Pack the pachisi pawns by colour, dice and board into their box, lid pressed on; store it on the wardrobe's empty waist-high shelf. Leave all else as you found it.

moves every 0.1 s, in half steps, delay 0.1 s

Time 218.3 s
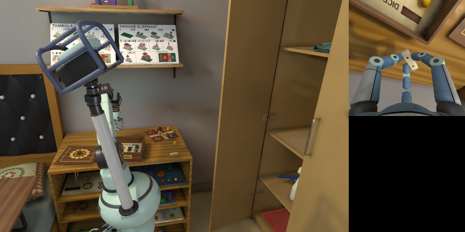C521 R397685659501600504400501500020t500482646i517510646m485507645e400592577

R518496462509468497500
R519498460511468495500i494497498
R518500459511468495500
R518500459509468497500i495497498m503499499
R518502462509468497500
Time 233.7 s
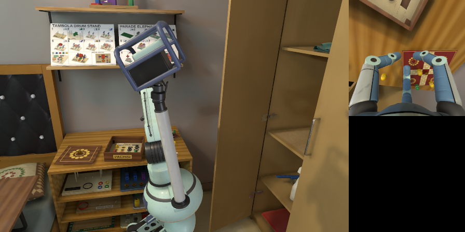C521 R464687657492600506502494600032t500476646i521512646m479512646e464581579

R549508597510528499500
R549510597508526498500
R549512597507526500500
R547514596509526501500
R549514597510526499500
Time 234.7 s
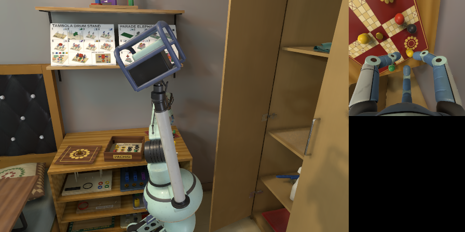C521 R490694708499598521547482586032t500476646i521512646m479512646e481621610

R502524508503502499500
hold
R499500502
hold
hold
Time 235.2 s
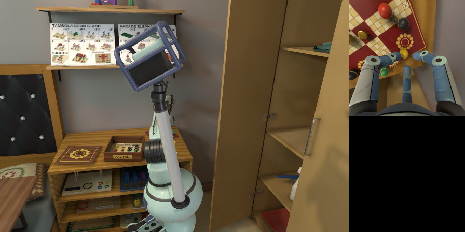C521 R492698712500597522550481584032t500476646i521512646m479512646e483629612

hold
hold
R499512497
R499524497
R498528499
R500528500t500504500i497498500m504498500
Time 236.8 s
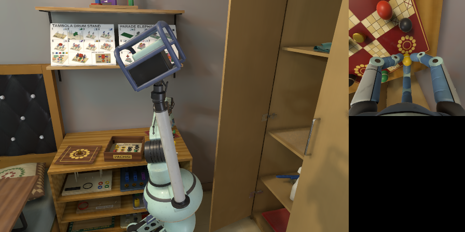C521 R492702712500597522550481584017t500484645i515508645m486508646e482629612

R458446458500502500500t500509496m512493493
R439458440i488494494
R429472429m511494494
R427482425t500508496i489494494
R425484424
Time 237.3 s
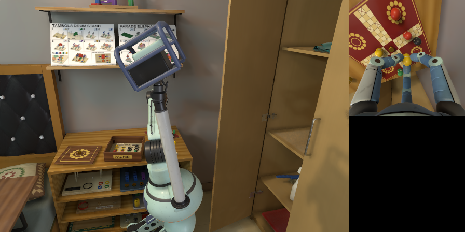C521 R478691698500597523551480584017t500484646i515508645m486508646e473607603

R425484424499502502500i490494495m510494495
R425486424
R426488427
R424488426498502499500
R424490423
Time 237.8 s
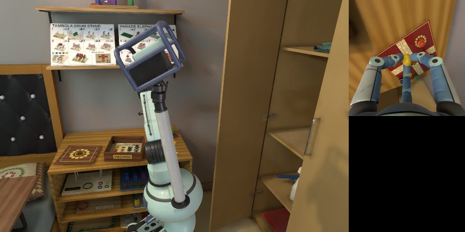C521 R458687678500597523552480583017t500483645i515508645m486508646e460590587

R424490423
R425492424
R426494427
R424496426499502502500
R424496426
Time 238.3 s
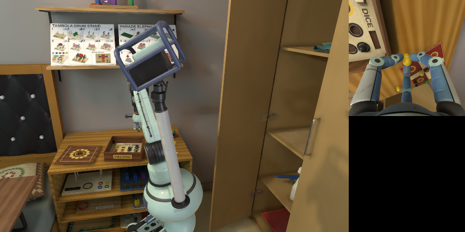C521 R437685658501597523552480583017t500483645i515508645m486508646e451580571

R424498426
R424498426
R425500424497502501500
R427502425
R425504424
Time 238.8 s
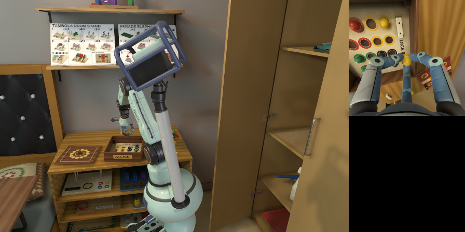C521 R417685637501597523554480582017t500483645i515508645m486508646e444576558

R426508427
R440520442
R455532456
R474544474
R489552488
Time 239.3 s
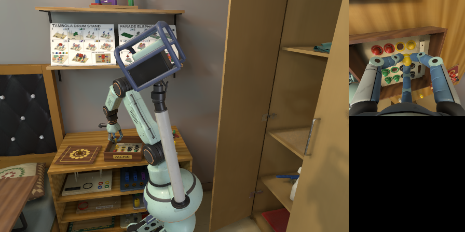C521 R401690622501597523554480582017t500483645i515508645m486508646e438575550

R497552498
R500544500
R501526498
R501510498500502500500
R500500500
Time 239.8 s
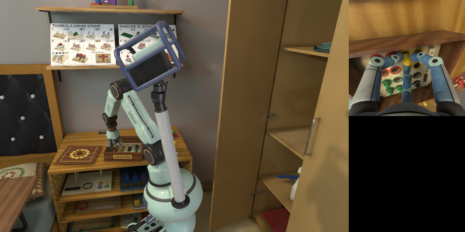C521 R400701621501597522554481582017t500483645i515508645m486508646e434580554

hold
hold
hold
R502510501
R504520505
R502520504
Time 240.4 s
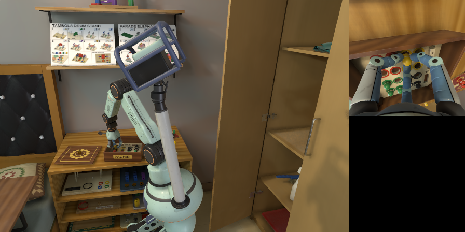C521 R400702621502597522555480581017t500483645i515508645m486508646e433580555

R502514501t500506497i493495496m508496496
R500510500t500502499i497498499m503499499
Rt500499500i501501500m499501500
R500502500t500497500i502502500m497501500
Rt500495501i503502500m496501500
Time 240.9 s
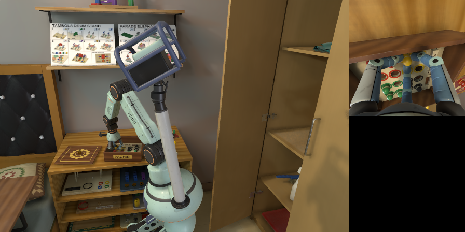C521 R401705621502597522555481581020t500483645i516509646m485509646e432582557

Rt500495501
hold
R500498500t500495501
R500476500t500495501
R500452500t500496501
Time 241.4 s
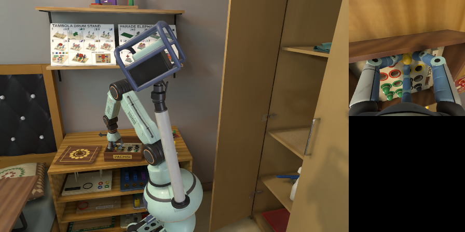C521 R401703621501597522555480581027t500478646i519511646m481510646e433581556

R507432504t500499501i501500500m499501500
R519426515i501501500m498502500
R545444534497498498500i502501500
R568468552495498497500t500499500
R581486563495498497500
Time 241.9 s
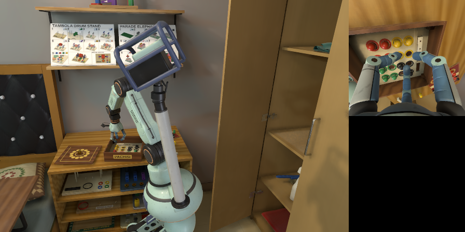C521 R407688626502598521554481582030t500477646i520511646m480511646e439575552

R587494564495498497500
R587496564495498497500
R587498564495498497500
R585500563496498495500
R585502563494498494500
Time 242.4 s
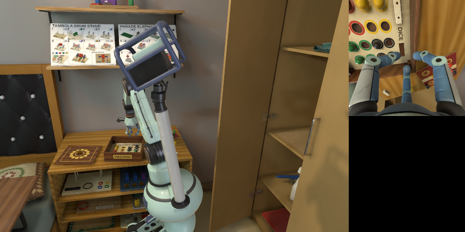C521 R431687643503599516552485584032t500476646i521512646m479512646e446577562

R585502563495498497500
R587504564495500497500
R587504564495500497500
R584506562496498495500
R585506563496498495500
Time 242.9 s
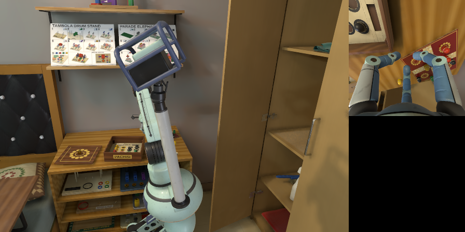C521 R454687660506599510550488586032t500476646i521512646m479512646e454582577

R585508563495498497500
R585510563495498497500
R585510563496498495500
R584512562498498496500
R585512563497498498500
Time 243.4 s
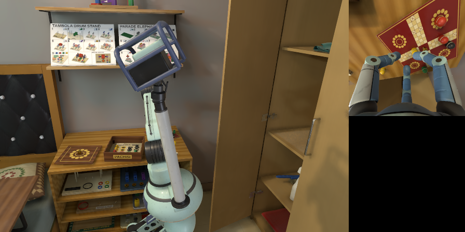C521 R477690677509599506548491587032t500476646i521512646m479512646e465593592

R585514563495498497500
R585516563495498497500
R580516560498498496500
R574518556498498496500
R548526536
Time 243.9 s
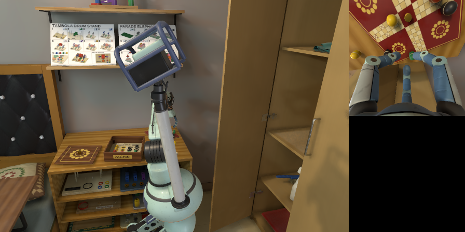C521 R499693693511599501547494588032t500476646i521512646m479512646e480613607

R521534519
R503522507
hold
R500500500500500500500
hold
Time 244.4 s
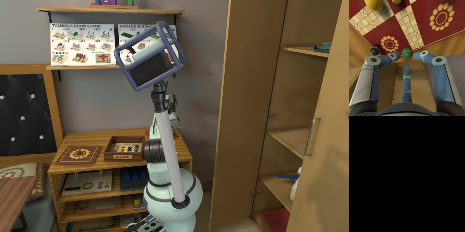C521 R504699697512599501546494588032t500476646i521512646m479512646e484625611

hold
R501512498
R501524498
R501528498
R500524500t500505500i497498500m504498500
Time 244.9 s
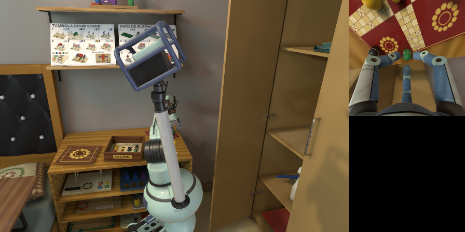C521 R504702697512599500546494588032t500476646i521512646m479512646e485626611

R500518500
R500510500
Rt500504500i497498500m504498500
Ri497498500
Rt500504498i495497498m505497498
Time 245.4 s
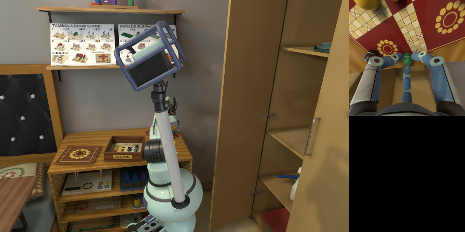C521 R504705697512599501546494588021t500482646i517509646m484509646e484627612

Rt500509496i489494495m511493494
R500496500t500509496i488494494m512493494
R498472499
R494448494500498500500t500508496i489494494
R476440475500490500500
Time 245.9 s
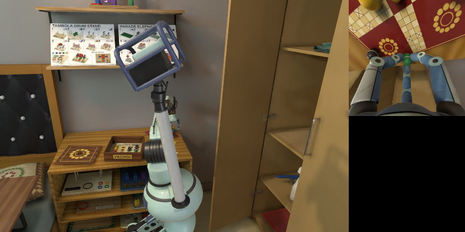C521 R504701696512599501546494589017t500484646i515509646m486508646e484626611

R454446453500482500500t500508497i490494495m510495495
R434458433500476500500t500507497
R427472421498474499500
R425480417498472499500
R424480416498470499500i491495496m509495496
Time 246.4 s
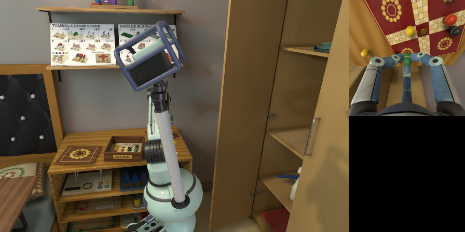C521 R489690681512599503528493596017t500484646i515508645m486508646e474602600

R424482419499472502500m508495496
R421486417499472502500t500506497
R422488418497472501500
R424488419497470501500
R424490419497470501500
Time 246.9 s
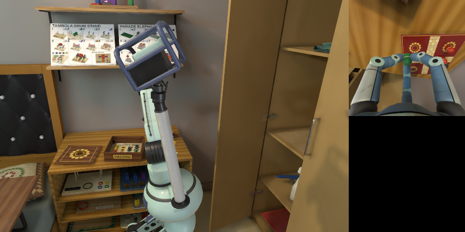C521 R468686659511599507501493600017t500484646i515508646m486508646e462583581

R424492416498472499500
R422496418500472500500
R422498418499470502500
R422498418497470501500
R424500419497470501500
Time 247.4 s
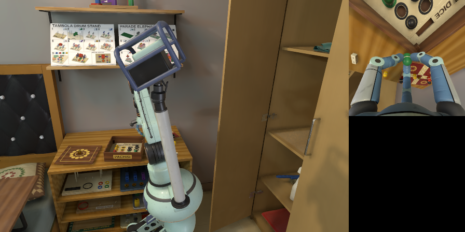C521 R447685636509599510473493596017t500484646i515508646m486508646e453574562

R423502421499470502500
R424506419499470502500
R437516432499476502500
R449528447497480501500
R466544468497488501500
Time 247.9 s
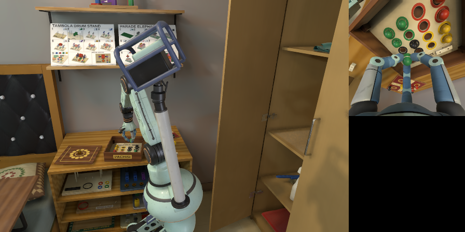C521 R428687616506599511450493586017t500484646i515508646m486508646e448570548

R484554485
R496554495
R501544498
R501526498
R500510500
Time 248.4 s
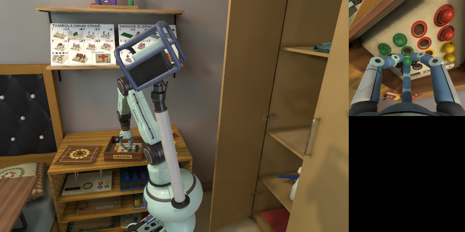C521 R425700613506599510447494584017t500484646i515508646m486508646e443573552

hold
hold
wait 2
R500512500
R498522499
R497524501
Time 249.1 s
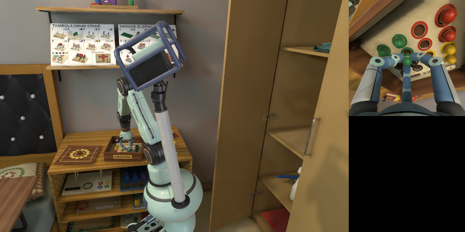C521 R425702613506599510447494584017t500484646i515508646m486508646e442575554

R500518500t500505498i493496497m506497497
R500510500t500502499i498499499m502499499
R500506500t500499500i501501500m499501500
Rt500497500i503502500m497501500
R500502500t500495500i504502500m496502500
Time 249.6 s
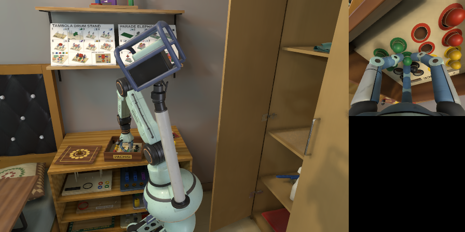C521 R425705613506599510447494584019t500483646i516509646m485509646e441576555

hold
hold
R500474500t500497501i503501501
R500446500t500497501
R504428508i501501500m499501500
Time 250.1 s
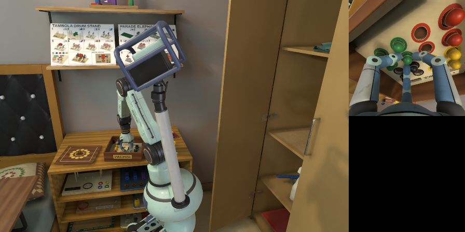C521 R425703613506599510447494584027t500479645i519511646m481510646e442575554

R512424522i500501500m498501500
R527444554502500501500t500499500
R540468581502500504500
R547486596502500504500t500499501m499501501
R551494601504500505500
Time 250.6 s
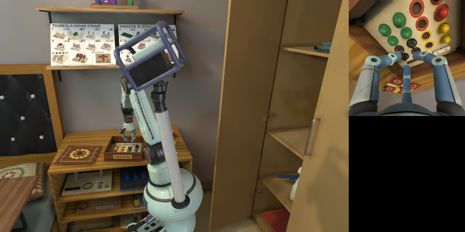C521 R430688623504599511447492584030t500477646i520512646m480511646e448571552

R551498601504500505500i501500501
R550500598504500505500
R550502598502500504500
R549504600504500505500
R551506601504500505500
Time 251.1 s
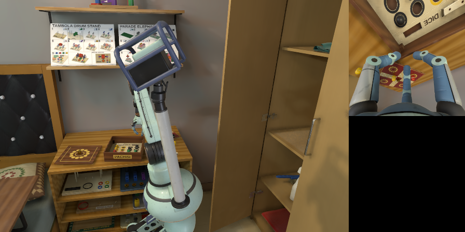C521 R443687650499599513447489584032t500476647i521512647m479512647e453578569

R550506598504500505500
R550508598504500505500
R549510597504500505500
R549512597
R549514600502500504500
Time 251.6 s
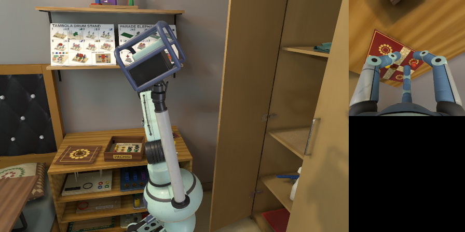C521 R457689677494599515448484584032t500476647i521512647m479512647e461591588

R549516600504500505500
R549516597504500505500
R543516591504500505500
R539516583504500505500
R528522559505500503500
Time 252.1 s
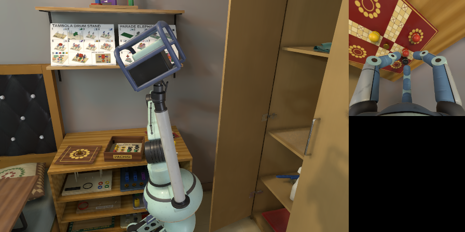C521 R471693705490598516448481583032t500476647i521512647m479512647e475623610

R517534533
R503526514
hold
R499500502
hold
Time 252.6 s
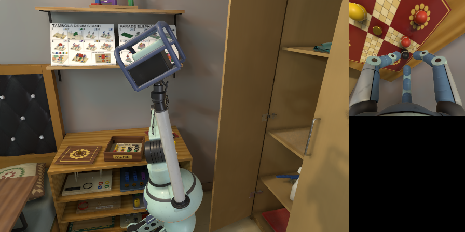C521 R474699711489598518448479583032t500476647i521512647m479512647e478632613

hold
R501508503
R503520507
R503528507
R501528503t500503500i497499500m503498500
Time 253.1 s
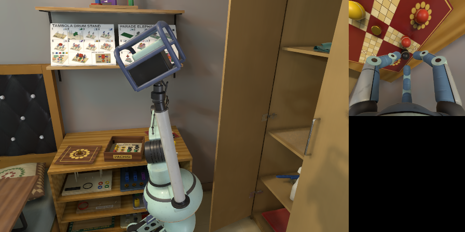C521 R474701712489598518448479583032t500476647i521512647m479512647e478635614

R500522500t500506500i495498500m505497500
R500512500i495497500
Rt500502499i498499499m502499499
R500502500t500506497i492495496m508495496
R500500500t500502499i498499499m502499499
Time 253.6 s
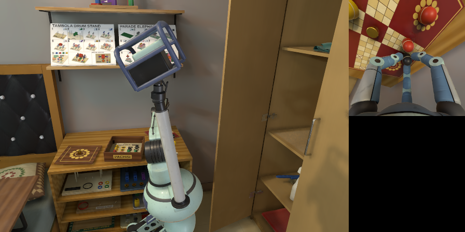C521 R474705712489598518448479583022t500482647i517510647m483510647e478637614

Rt500505499i495497498m506497498
Rt500509497i490494496m510494496
R500482500t500513495i484491492m516491492
R498456499t500511495i486492493m513492493
R492442480t500508496i489494494m511494494
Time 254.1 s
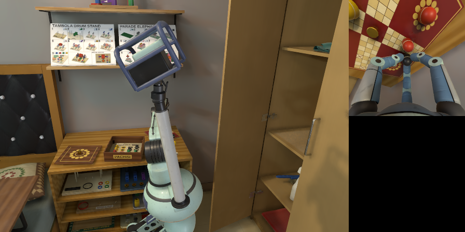C521 R474704712489598518448479583017t500484646i515508646m486508646e478636614

R480442454t500506497i492495496m508495496
R470450430t500505498i494496497m507496497
R464464409t500505498i494497498m506497498
R461476400t500505498i495498498m505497498
R460480397
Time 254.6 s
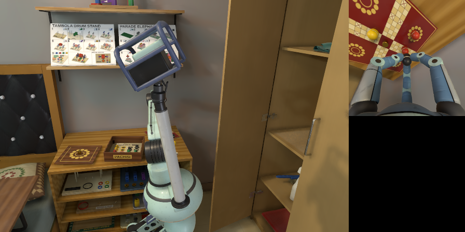C521 R467690696489598519448478583018t500483646i515508646m485509646e469602599

R460482397t500504498i495498498m505497498
R461486400t500503498i496498498m504498498
R457488398
R459490399t500503499i497498499
R457492398t500504499i495497498m505497498
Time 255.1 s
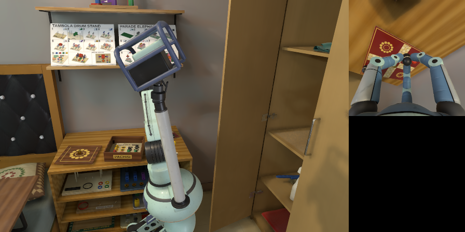C521 R457686671489598519448478583018t500483646i515509646m485509646e462585583

R457494398t500506498i493496497m507496497
R457496398m507496496
R460498401t500505498i494497497m506496497
R459502399t500504498i495497497m505497497
R460504401i496498498m504498498
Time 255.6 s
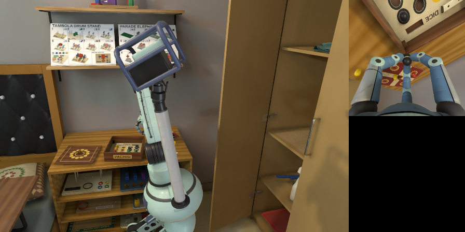C521 R446685644489598519448478583018t500483646i515509646m485508646e456573562

R464514414
R471528431i495497498m505497498
R482542455t500505498i494496497m507496497
R493550478i493496497
R498552492
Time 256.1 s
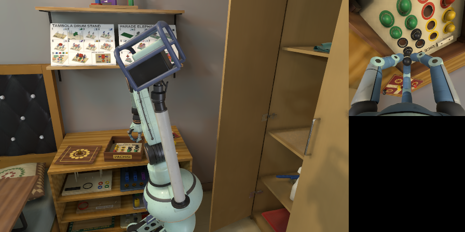C521 R437690623489598518448479583018t500483646i515509646m485509646e453569550

R499550497
R500534500
R500514500
R500502500
hold
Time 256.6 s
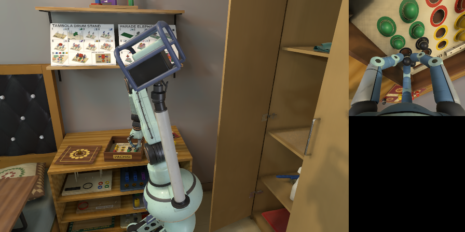C521 R437701622489598518448479583018t500483646i515508646m485509646e450572556

hold
Ri494497498
hold
R499500502
Ri494497497m506497498
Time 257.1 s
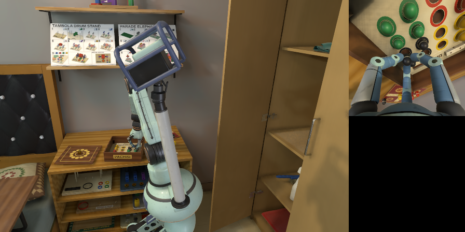C521 R437701622489598518448479583018t500483646i515509646m485509646e450572556

R498500499m505497498
Rt500504498i495497497
R500500500
R500502500i496497498
R499510497
